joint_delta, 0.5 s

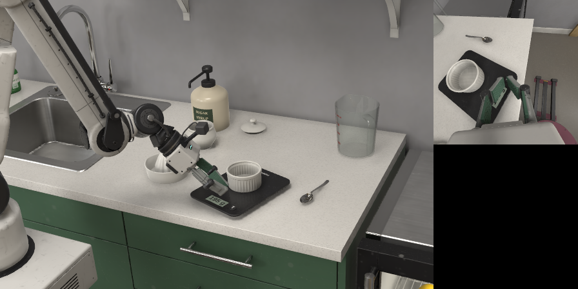R joints 34 20 158 -29 56 -135, 422 -385 985, 24 -64 -73, -94 -34 0, 8. Torso joints 353. Camera -812 -1061 1817, 78 43 -45, 45 -89 -7

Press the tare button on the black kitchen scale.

R525579551523496468492
